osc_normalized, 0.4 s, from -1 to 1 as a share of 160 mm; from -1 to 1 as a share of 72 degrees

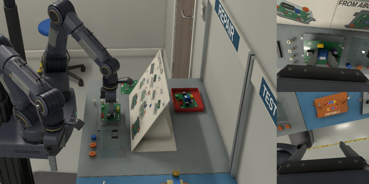R 251 -497 1065, 0 0 -100, 0 -100 0, 110. L 365 -13 913, 0 0 -100, 12 -99 0, 32. Base. Camera 596 -1493 2002, -6 83 -55, 100 7 0

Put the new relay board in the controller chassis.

[0.000, 0.000, 0.000, 0.000, 0.000, 0.000, -1.00, 0.004, 0.003, -0.162, 0.000, 0.000, 0.000, 0.62, 0.000, 0.000, 0.000]
